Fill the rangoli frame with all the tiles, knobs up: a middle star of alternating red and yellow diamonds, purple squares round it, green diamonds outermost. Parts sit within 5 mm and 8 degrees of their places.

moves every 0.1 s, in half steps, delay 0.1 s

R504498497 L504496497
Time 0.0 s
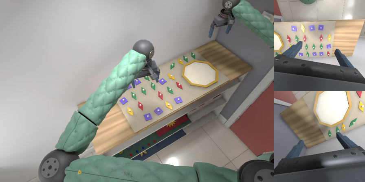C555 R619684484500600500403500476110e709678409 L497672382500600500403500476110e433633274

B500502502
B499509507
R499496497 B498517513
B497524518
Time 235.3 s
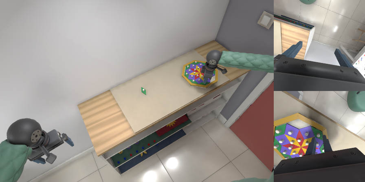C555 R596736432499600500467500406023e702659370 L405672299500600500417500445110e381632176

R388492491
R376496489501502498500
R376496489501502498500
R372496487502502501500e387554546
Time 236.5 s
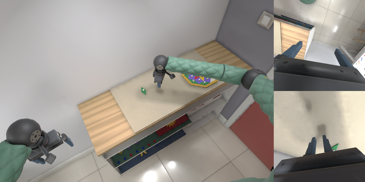C555 R517735426500600499462500407023e639687390 L405672299500600500416500445110e381632176

R399518492502502501500e389516503
R425520494e414514497
R459516497
R486510497
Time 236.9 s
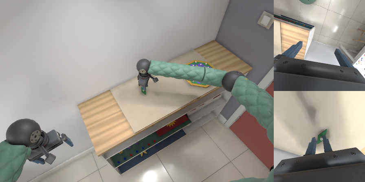C555 R494740425501600500461500408023e617690391 L405672299500600500416500445110e381632176

hold
hold
hold
hold
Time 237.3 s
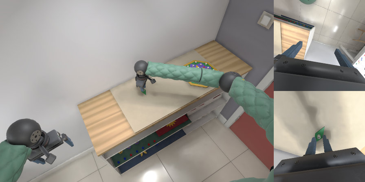C555 R492741424500600500461500408023e615691391 L405672299500600500416500445110e381632176

hold
hold
R504498500
R506498501
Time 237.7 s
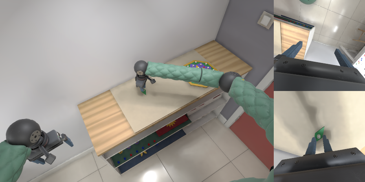C555 R492741424500600500461500408023e614691391 L405672299500600500417500445110e381632176

hold
hold
R503498499
R502506501499502502500
R502516501
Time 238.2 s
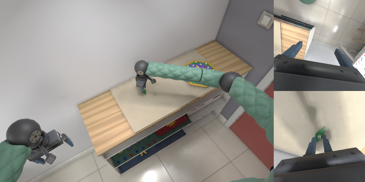C555 R492742425500600500461500408023e615691391 L405672299500600500416500445110e381632176

R503518499
R503512499
R503506499
R503502499
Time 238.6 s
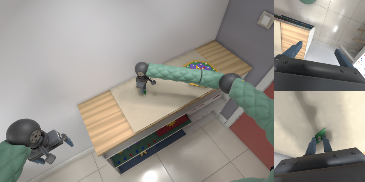C555 R492745425500600500460500408023e615693390 L405672299500600500416500445110e381632176

hold
hold
R503498499500500500477
hold
hold
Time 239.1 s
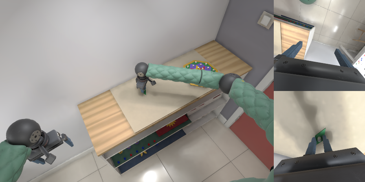C555 R492746425500600500460500408023e615693390 L405672299500600500416500445110e381632176

hold
R503494499
R503476499
R504458500
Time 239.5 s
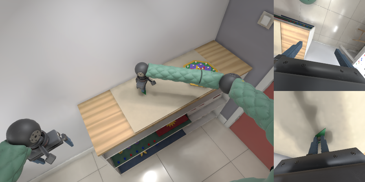C555 R492745424500600500460500408011e615693390 L405672299500600500416500445110e381632176

R511452501500502500500
R524456501500506500500
R553466506500512500500
R582478510500520500500
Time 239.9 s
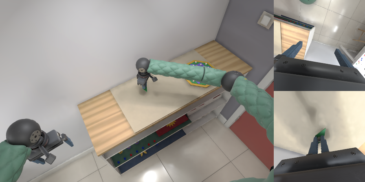C555 R498735425500600500456500410011e621690392 L405672299500600500416500445110e381632176

R606488513500526500500
R614494514500528500500e588492490
R620498515498530499500e594488487
R616498514498528499500
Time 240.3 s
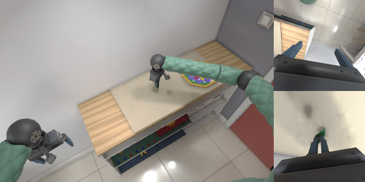C555 R519734428499600501440500420011e637688390 L405672299500600500416500445110e381632176

R618500514500530500500
R618500514500530500500
R616498514500528500500
R620498515498530499500
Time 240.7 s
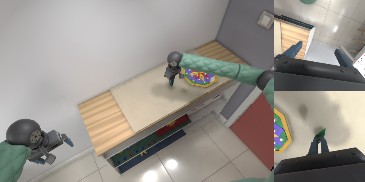C555 R544734432500600500424500435011e659685385 L405672299500600500417500445110e381632176

R618498514498530499500
R616498514500528500500e581462473
R619498513500528500500
R616496514500530500500
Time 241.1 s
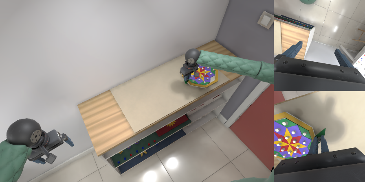C555 R571734435500600500411500454011e681677378 L405672299500600500416500445110e381632176

R616500514500530500500
R616500514500530500500
R616502514500528500500
R614506513500528500500
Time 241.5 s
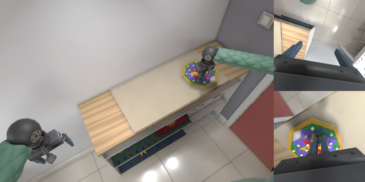C555 R596734439500600500403500476011e699666370 L405672299500600500417500445110e381632176

R597508511500526500500
R579508508500520500500
R546506503500512500500
R518502500
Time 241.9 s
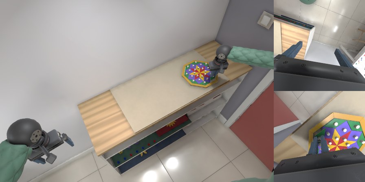C555 R616737442499600500400499493011e711655363 L405672300500600500417500445110e381632176

R505500498
R501496498501500498500
hold
hold
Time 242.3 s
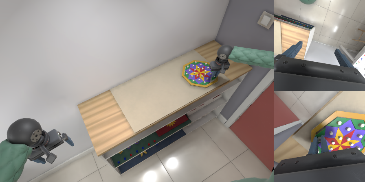C555 R617738442500600500400500494011e712654362 L405672300500600500416500445110e381632176

hold
hold
R497496496
R496496496
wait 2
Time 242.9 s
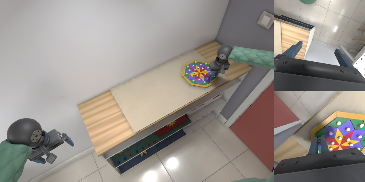C555 R617737441500600500400500494011e712654362 L405672300500600500416500445110e381632176

hold
R502508496497500496500
R502518496494500495500
R501518498495500493500
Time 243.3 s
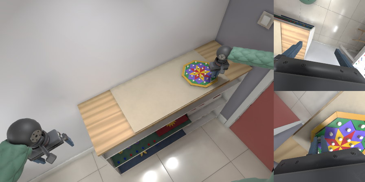C555 R617739441502600498400502494011e711655363 L405672299500600500417500445110e381632176

R501512498495500493500
R499506497496500494500
R497500496499500497500
R497496496504500502500
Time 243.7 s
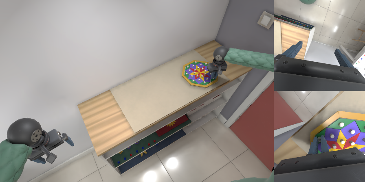C555 R616742441506600495400506494011e708659364 L405672300500600500416500445110e381632176

R499496497504500504500
R499500497505500507500
R499502497505500507500
R501502498504500506500
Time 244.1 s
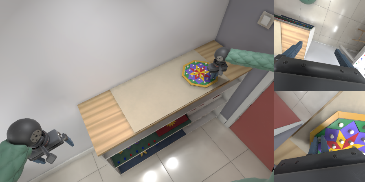C555 R616743441502600498400502494011e709658363 L405672300500600500416500445110e381632176

R501502498503500504500
hold
R499500497502500501500
hold
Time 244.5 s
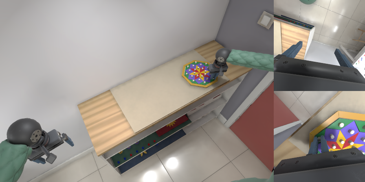C555 R616743441500600500400500494011e710657363 L405672300500600500417500445110e381632176

hold
R502500496500500500512
hold
hold
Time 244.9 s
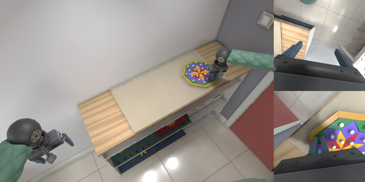C555 R616743441500600500400500494020e711657362 L405672300500600500417500445110e381632176

hold
R499492497
R499480497
R501464498
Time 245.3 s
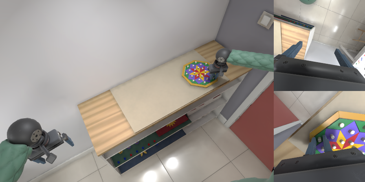C555 R616742441500600500400500494023e711656362 L405672300500600500416500445110e381632176

R501452498
R499450497
R499466497
hold
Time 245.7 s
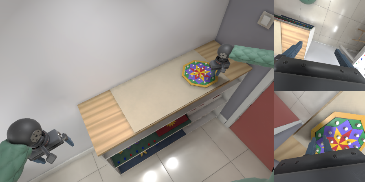C555 R616734441500600500400500494023e712653362 L405672300500600500416500445110e381632176

R501496498
hold
hold
hold
R496490500500500500540
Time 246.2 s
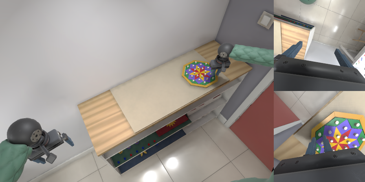C555 R616734441500600500400500494023e712653362 L405672300500600500416500445110e381632176

R489480504500500500540
R478458513500500500540
R465436525500500500540
R449412535500500500540e451528540
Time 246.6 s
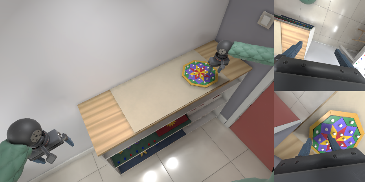C555 R613727444500600500400500494062e711654363 L405672300500600500417500445110e381632176

R442402540500500500540
R446406540500500500524
R459426529
R474450516
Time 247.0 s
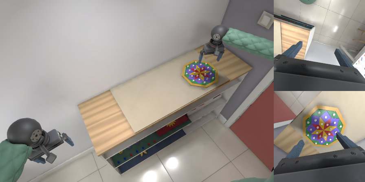C555 R601708453500600499400500494109e701658371 L405672300500600500416500445110e381632176

R488474505
R497488501
hold
R499498497
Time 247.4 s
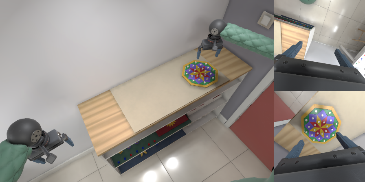C555 R599703455500600500400500494109e697659374 L405672299500600500416500445110e381632176

hold
hold
hold
hold
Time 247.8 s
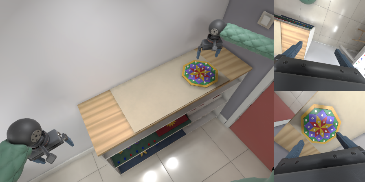C555 R598703455500600500400500494109e696660375 L405672300500600500417500445110e381632176

hold
hold
hold
hold
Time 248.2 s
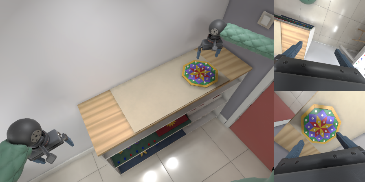C555 R598703455500600500400500494109e696660375 L405672300500600500417500445110e381632176

hold
hold
hold
hold
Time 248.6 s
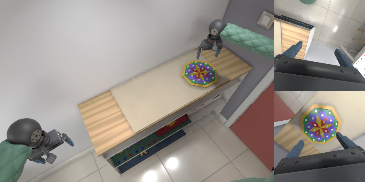C555 R598703455500600500400500494109e696660375 L405672300500600500416500445110e381632176

done
